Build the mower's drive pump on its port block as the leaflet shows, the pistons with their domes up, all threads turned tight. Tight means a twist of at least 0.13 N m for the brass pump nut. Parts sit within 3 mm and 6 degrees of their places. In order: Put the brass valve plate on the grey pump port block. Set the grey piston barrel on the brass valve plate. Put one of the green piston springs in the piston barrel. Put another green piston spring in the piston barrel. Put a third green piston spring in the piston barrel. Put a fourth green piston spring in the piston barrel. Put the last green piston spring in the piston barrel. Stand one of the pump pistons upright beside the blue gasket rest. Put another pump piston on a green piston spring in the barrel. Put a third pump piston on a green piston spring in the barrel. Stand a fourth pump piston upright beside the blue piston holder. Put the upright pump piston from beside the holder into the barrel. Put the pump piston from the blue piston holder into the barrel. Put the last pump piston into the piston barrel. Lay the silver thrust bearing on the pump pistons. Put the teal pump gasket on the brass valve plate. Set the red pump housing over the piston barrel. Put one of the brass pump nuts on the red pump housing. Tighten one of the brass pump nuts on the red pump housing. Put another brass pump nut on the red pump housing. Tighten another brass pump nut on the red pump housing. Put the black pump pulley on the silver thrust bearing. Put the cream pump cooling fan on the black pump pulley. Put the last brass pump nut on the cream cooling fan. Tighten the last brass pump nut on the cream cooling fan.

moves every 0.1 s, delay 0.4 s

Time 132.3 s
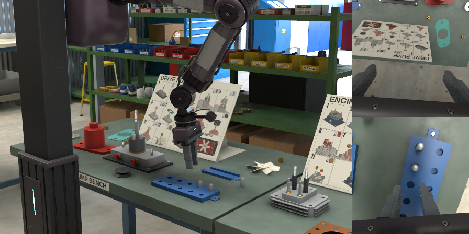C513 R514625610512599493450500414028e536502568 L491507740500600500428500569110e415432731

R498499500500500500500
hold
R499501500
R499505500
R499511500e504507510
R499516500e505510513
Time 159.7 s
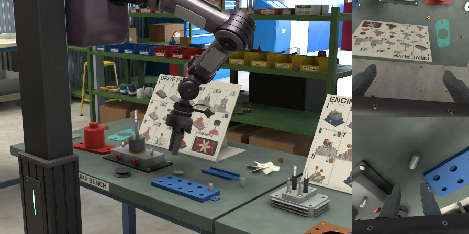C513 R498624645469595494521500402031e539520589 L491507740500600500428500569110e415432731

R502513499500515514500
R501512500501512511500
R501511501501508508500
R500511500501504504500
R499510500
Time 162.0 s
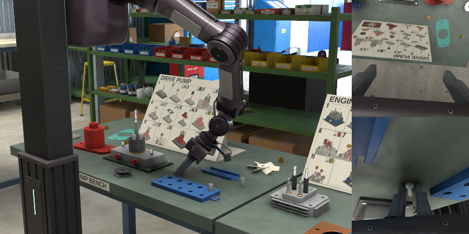C513 R501640644437576511483500401014e535528590 L491507740500600500428500569110e415432731

R500494497499487488500
R500497497500485485500
R501499497501484484500
R501499497501484483500
R501499497502483483500
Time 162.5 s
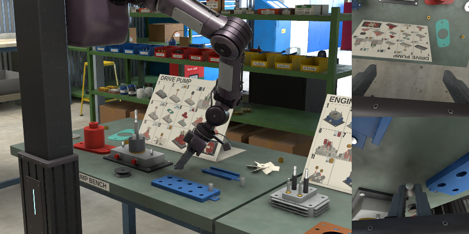C513 R502634643446584503496501400014e537523588 L491507740500600500428500569110e415432731

R501499497504483483500
R502498499506483483500e502497502
R501498499507482483500
R501499499508482483500
R501499500509482484500
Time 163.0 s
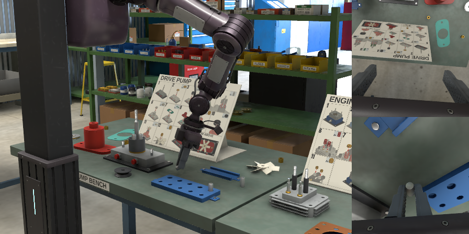C513 R503634641476597494527500404014e538522589 L491507740500600500428500569110e415432731

R500499501510482485500
R499499501511482485500
R499499500512483486500
R499498501513483488500
R499498502514483489500
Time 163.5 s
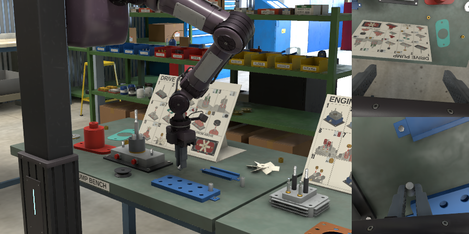C513 R504634642507600506559501419014e538520585 L491507740500600500428500569110e415432731

R499499503514484490500
R499499503515484490500e492510494
R498499503515483491500e488511487
R497498502516483491500e487510485
R496498502516484493500
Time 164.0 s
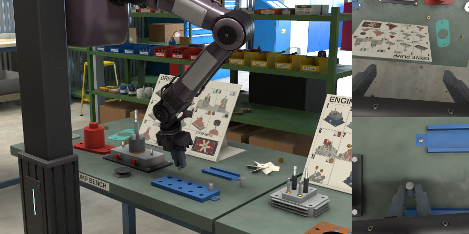C513 R504633642523592533581501442014e537519582 L491507740500600500428500569110e415432731

R496498502515485494500e491507490
R496500503514486496500e492507493
R496502502513487497500
R497506502509491498500
R498510500505495499500
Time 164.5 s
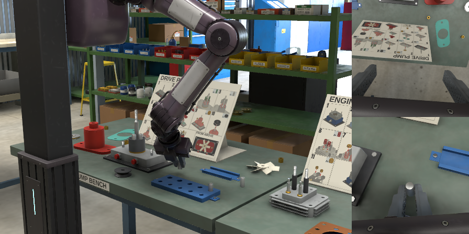C513 R503633644521575563595500469014e531524575 L491507740500600500428500569110e415432731

R498510500
R498509500
R498506501
R499503500500500499513
hold
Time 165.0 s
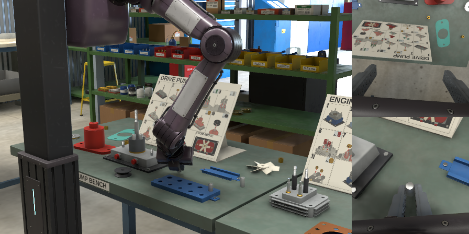C513 R502637644513564576599500483014e528529576 L491507740500600500428500569110e415432731

hold
hold
hold
hold
hold
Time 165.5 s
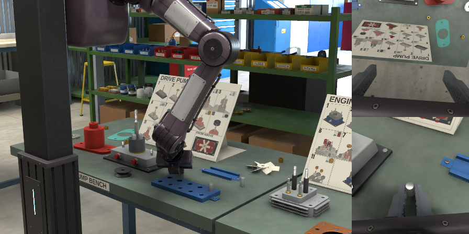C513 R502639644513564576599500483018e527530577 L491507740500600500428500569110e415432731

R498497499
R498494497
R498489495
R498484493
R498482492
R498482492500500500500
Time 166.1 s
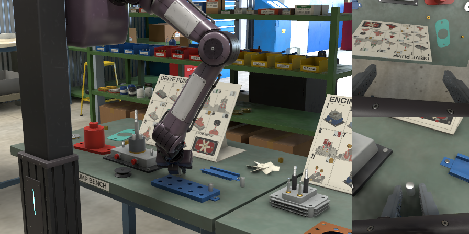C513 R502638644513564576599500483027e527530577 L491507740500600500428500569110e415432731

R498486494
R498491497
R499496498
hold
hold
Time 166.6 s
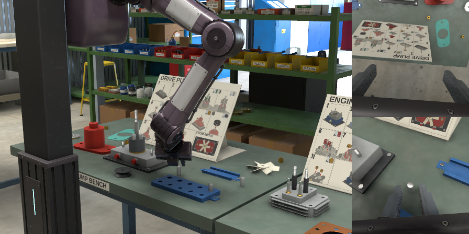C513 R501629640513564576599500483027e529523572 L491507740500600500428500569110e415432731

hold
R499499500499503500500
R499499500497507501500
R500498501495512502500
R501497502493516502500
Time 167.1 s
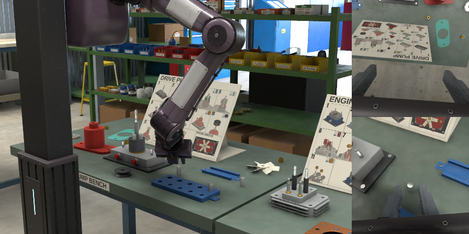C513 R502628639513564576599500483027e530522571 L491507740500600500428500569110e415432731

R501497501491519503500
R501497501491522504500
R501498501491523504500
R501498500491523505500e499509509
R500498501492524507500
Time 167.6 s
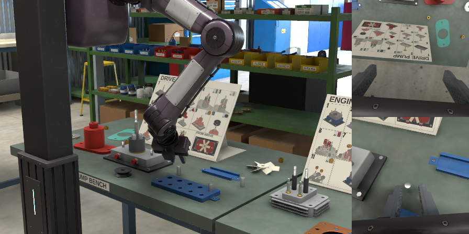C513 R502628640527573563591501460027e528524571 L491507740500600500428500569110e415432731

R500498502492525508500
R498498502492526509500
R498499502493526510500
R497499503495523509500
R498499502496520508500
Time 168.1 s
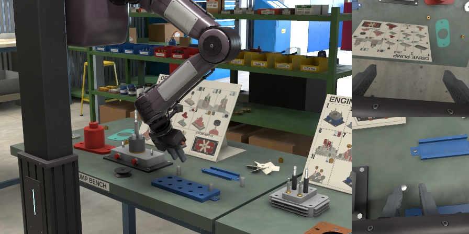C513 R503627640540585535564501423027e527528575 L491507740500600500428500569110e415432731

R497499502497519508500e484505482
R497500501497518508500e477510482
R496500502498518508500
R496501502499518508500e461522485
R496502503500520509500e453528490
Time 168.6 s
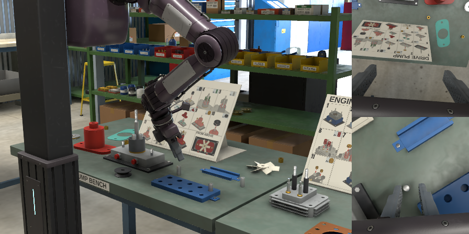C513 R503627642534593510526501404027e523529570 L491507740500600500428500569110e415432731

R497501505500523510500e438533494
R497501503500522510500e436530499
R498502501500516507500
R500501501500509503500
R500500501500503501500
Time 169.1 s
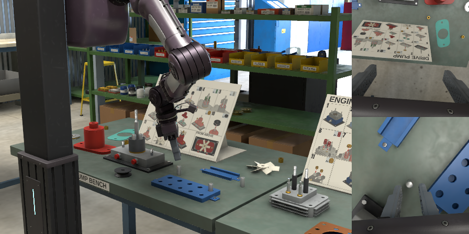C513 R501627644519598499489501401027e500542563 L491507740500600500428500569110e415432731

hold
hold
hold
R499503500
R499507500
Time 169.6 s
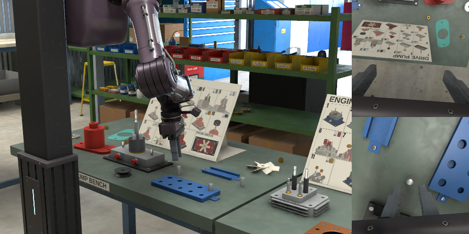C513 R501628645511599496473500404027e486547565 L491507741500600500428500569110e416432731

R499513500
R500518500
R500517500
R499513499
R498508499
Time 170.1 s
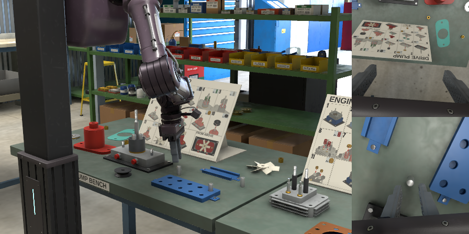C513 R501631645512599496473500404027e490547565 L491507740500600500428500569110e415432731

R499504499
hold
hold
R499500500501500500483
hold
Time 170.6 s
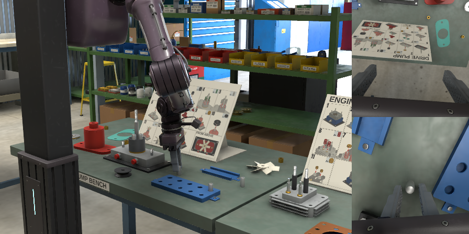C513 R501638645512599496473500404027e495546567 L491507740500600500428500569110e415432731

hold
R498499500
hold
hold
hold
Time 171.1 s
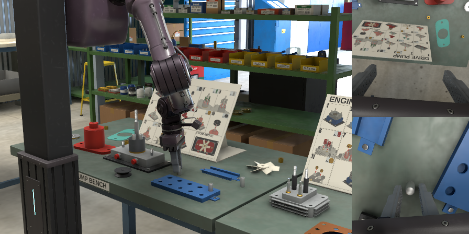C513 R501638645512599497473500404018e495546566 L491507740500600500428500569110e415432731

hold
R499495500
R499489500
R495480502
R489473505
R479471509
R470472513
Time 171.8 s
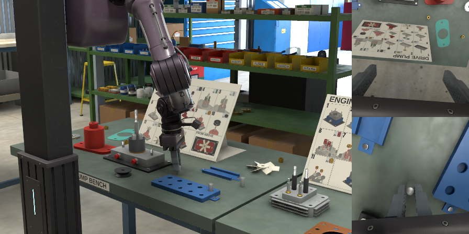C513 R501637645511599497473501404014e494546566 L491507740500600500428500569110e415432731

R464474515
R460476515
R459478515
R457481514
R457483516
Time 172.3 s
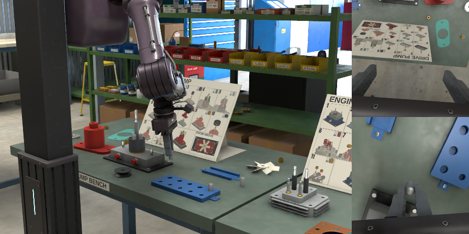C513 R491622649512599497473501404014e483549567 L491507740500600500428500569110e415432731

R458484519
R462487524
R468491529
R479496534
R491501534
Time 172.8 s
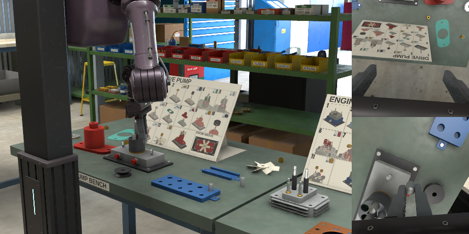C513 R469611659512599497473501404014e480555577 L491507740500600500428500569110e416432731

R499503526
R503502516
R503501506
R501500500
hold
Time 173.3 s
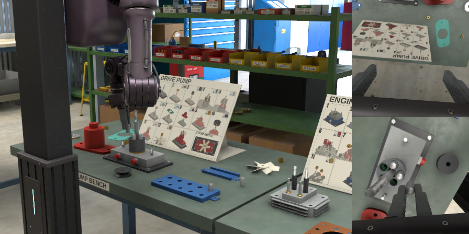C513 R457609676512599497473500404014e474561594 L491507741500600500428500569110e416432731

R499499499
hold
R500500501
R501502503
R502505504
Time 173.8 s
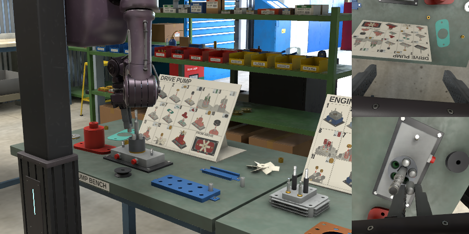C513 R458610679512599497473500404014e474561596 L491507740500600500428500569110e415432731

R502507505
R501508504
R501510501
R500509499
R500507499
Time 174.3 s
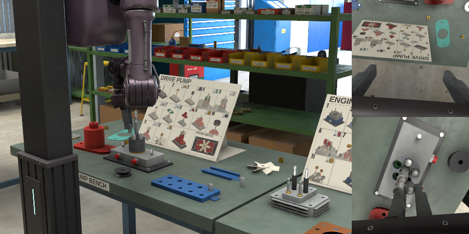C513 R459611680512599497473500404014e475561598 L491507741500600500428500569110e415432731

R500507499
R500507499
R499506499
R499504499
hold
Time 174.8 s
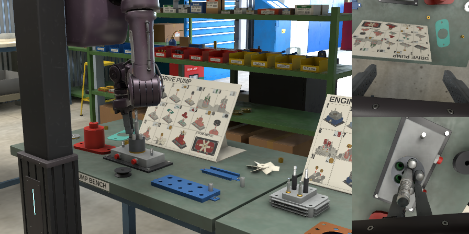C513 R460616681512599497473500404014e478561599 L491507741500600500428500569110e415432731

hold
hold
R499499499500500500510
R499499499500500500506
hold
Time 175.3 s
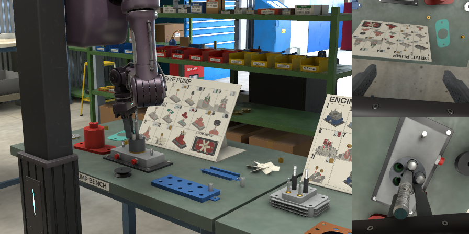C513 R460618681512599497473500404014e479561599 L491507741500600500428500569110e415432731

hold
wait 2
R500497500
R499493499
R497487494500497500500
R494482485500491500500
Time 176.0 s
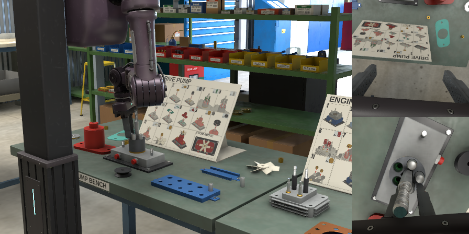C513 R459618681512599497473500404020e479561599 L491507741500600500428500569110e415432731

R496483473500483499508
R502489461500475499500
R512495454500470500500
R522499454500469500500
R529502457499469500500
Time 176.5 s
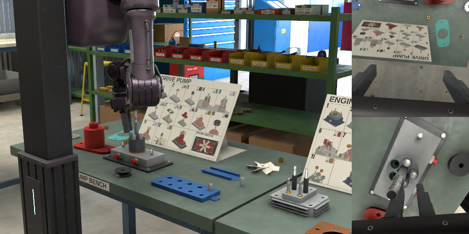C513 R458611675512599499487501401020e477560593 L491507741500600500428500569110e415432731

R533504460499469500500
R534506464500470500500
R532506468500472500500
R532507469499473500500e573445489
R535509466499472500500e558433486
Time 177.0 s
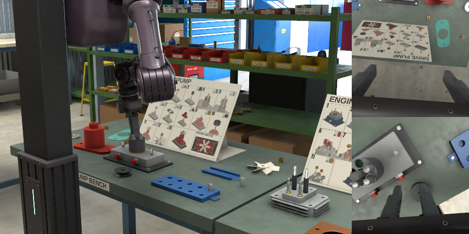C513 R470611651511599506544500410028e490549569 L491507740500600500428500569110e416432731

R537509465500470500500
R539508465501469500500
R539509465501469500500
R539510466500468500500
R538511467500468500500
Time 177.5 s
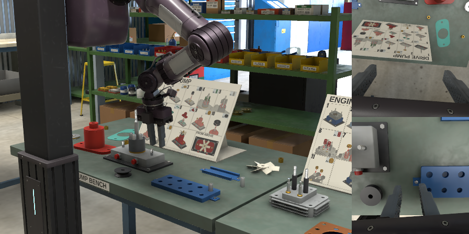C513 R489615633506599510585500447028e524518561 L492507741500600500428500569110e415432731

R537511466500468500500
R537512465500469500500
R535513465500470500500
R530512468500472500500
R521509476500479500500
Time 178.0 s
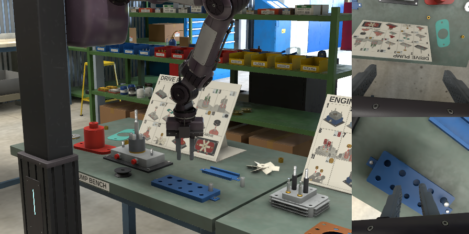C513 R511621614499599512600500505028e529494557 L491507740500600500428500569110e415432731

R512505485500488499500
R504502493500495499500
R500500498500498500500
R499499500
hold
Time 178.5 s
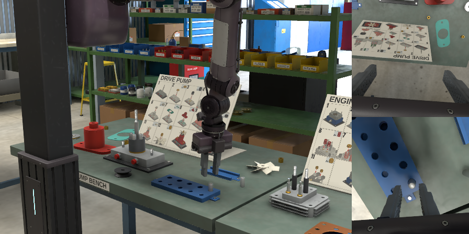C513 R525627599494599511589500546028e530490557 L491507740500600500428500569110e415432731

R499500500
R499504500
R498508500
R498513501
R498517501
R499516500
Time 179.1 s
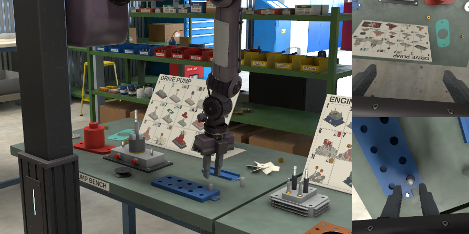C513 R526627599494599511588500548028e530491557 L491507740500600500428500569110e415432731

R499513500
R498508500
R498503500
hold
R499500500
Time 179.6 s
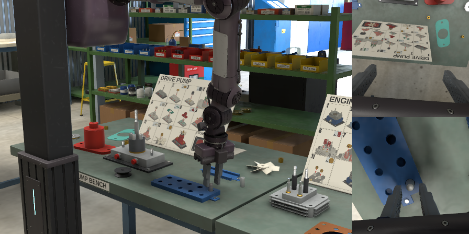C513 R526635599494599511588500548028e529499557 L491507740500600500428500569110e415432731

R499500500500500500482
R499499500
hold
hold
hold
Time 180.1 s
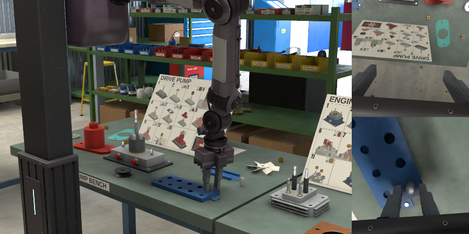C513 R526637599494599511588500548028e528500558 L491507740500600500428500569110e415432731

hold
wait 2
R499494500
R498488501
R495480506500497499500
R490475514500493500500
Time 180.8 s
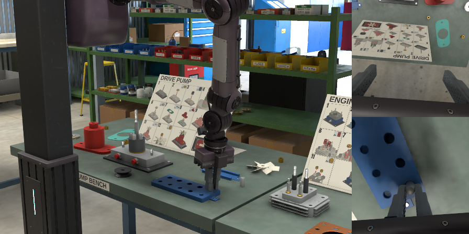C513 R526637599494599511588500548014e528500558 L491507740500600500428500569110e415432731

R484475525500487500500
R479478534500482500500
R476482540500480500500
R476484542500479500500
R476485543500479500500
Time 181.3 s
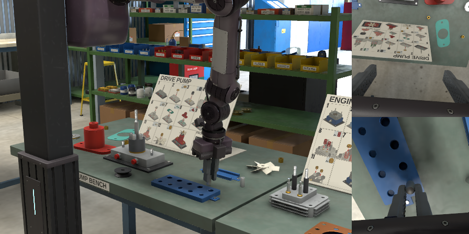C513 R523628604494599510584500554014e530494557 L491507740500600500428500569110e415432731

R475486544500479500500
R476488544499478500500
R476488545500478500500
R476489544500479500500
R474490544499479500500e503540549
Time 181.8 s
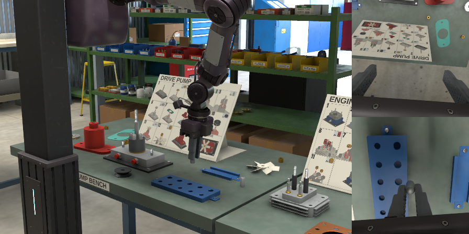C513 R511619626490599507557500582014e530507562 L491507740500600500428500569110e415432731

R474491544499479500500e508529560
R474492544500478500500e511516566
R473493543500478500500e510507569
R471493542500478500500e507500572
R469494540500479500500e502493572
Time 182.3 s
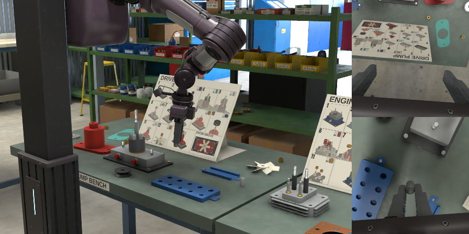C513 R498613651488599502519500598014e532529585 L491507740500600500428500569110e415432731

R466495538500479500500e497487571
R464496533500480500500e492483567
R465498527500482500500e488481560
R473499518500486500500e489483544
R482499509500491500500e492487527
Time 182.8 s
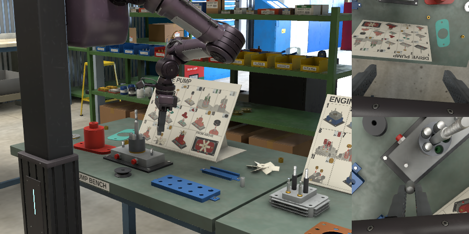C513 R483610675488599497477500597014e535528624 L491507741500600500428500569110e415432731

R491499502e497493512
R497499499501499501500e500497503
R500500498
hold
hold
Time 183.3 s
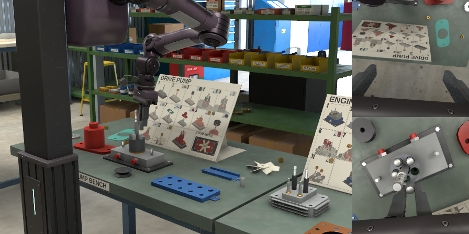C513 R469609686490599494452501588014e530520645 L491507741500600500428500569110e415432731

R500500498
R501501497e502495501
R502504494e503492502
R503507493e503494501
R502509495e501498500
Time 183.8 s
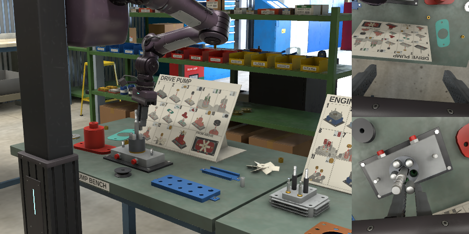C513 R470610686489599494452500588014e530520644 L491507741500600500428500569110e415432731

R501509497e499498502
R500508498e499497504
R499507499e498497505
R499507500
R500507499
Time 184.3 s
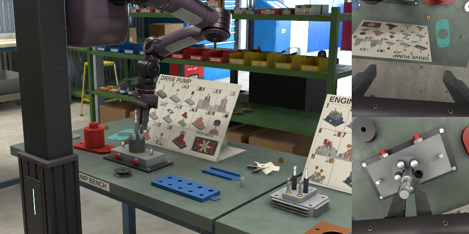C513 R471613683489599494452500588014e531518645 L491507741500600500428500569110e415432731

R500506499
R499503499
hold
R500500499
hold
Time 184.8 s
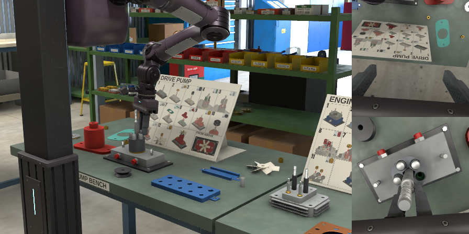C513 R471618683489599494452500588014e531518646 L491507741500600500428500569110e415432731

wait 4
R500499499
hold
hold
R500500499500500499510
R500500499500500499506
hold
hold
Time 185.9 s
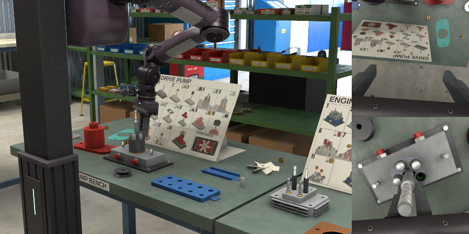C513 R471618683489599494452500588014e531518645 L491507741500600500428500569110e415432731

hold
hold
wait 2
R500499499
hold
R499497499
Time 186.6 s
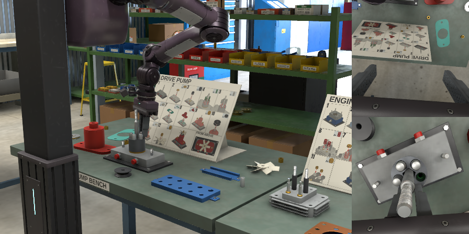C513 R471618683489599494452500588018e530518646 L491507741500600500428500569110e415432731

R500492499
R503488498500503500500
R508484494500509500500
R514486488500517500508
R521491482500526500500
R524496479500531500500
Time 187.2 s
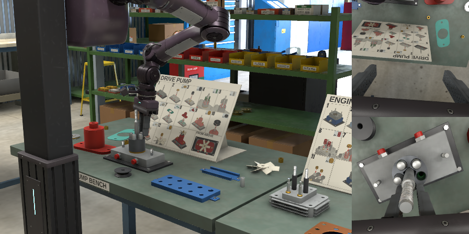C513 R471616683490599494453500588020e532517645 L491507741500600500428500569110e415432731

R526499477500532500500
R526501477500532500500
R525501477501533500500
R525501478501533500500
R525502477500533500500
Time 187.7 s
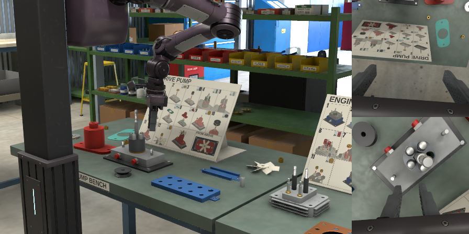C513 R482611675488599499494500600028e541515627 L491507741500600500428500569110e415432731

R526503478500533500500
R526504478500533500500
R526503478500533500500
R526504477500532500500
R525504477500532500500
